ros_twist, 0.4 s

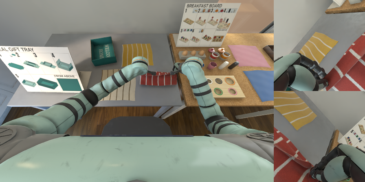R 478 -253 887, -1 0 -100, 100 -6 -1, 0, tips 11 35 104, 17 34 103, 5 44 107. L 482 -30 888, 0 0 -100, -100 4 0, 0, tips 14 -35 103, 21 -44 104, 3 -46 104. Base. Head 0 60. Camera 95 -1 1403, 43 0 -90, 0 -100 0

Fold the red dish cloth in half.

right_twist: {linear: {x: 0.062, y: -0.005, z: -0.062}, angular: {x: 0.00, y: 0.00, z: 0.00}}
right_gripper: {position: 0.000}
right_thumb: {thumb_x: 0.000, thumb_y: 0.000, thumb_z: 0.000}
right_index: {index_x: 0.000, index_y: 0.000, index_z: 0.000}
right_middle: {middle_x: 0.000, middle_y: 0.000, middle_z: 0.000}
left_twist: {linear: {x: 0.062, y: -0.002, z: -0.063}, angular: {x: 0.00, y: 0.00, z: 0.00}}
left_gripper: {position: 0.000}
left_thumb: {thumb_x: 0.000, thumb_y: 0.000, thumb_z: 0.000}
left_index: {index_x: 0.000, index_y: 0.000, index_z: 0.000}
left_middle: {middle_x: 0.000, middle_y: 0.000, middle_z: 0.000}
cmd_vel: {linear: {x: 0.000, y: 0.000}, angular: {z: 0.000}}
head: {pan: 0.00, tilt: 0.00}
